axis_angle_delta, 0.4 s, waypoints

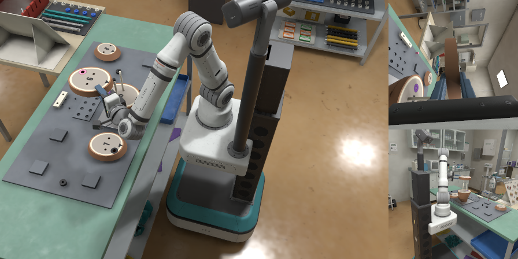R 450 233 294, 79 -61 -5, 4 -3 100, 25. Base. Camera -98 1051 1293, 14 -59 -79, -96 -26 3

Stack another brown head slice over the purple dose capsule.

position: -6.2 -7.8 -0.3; rotation: -0.55 -0.81 0.22 3.3; gripper: 1.7
base: 0.0 0.0 0.0
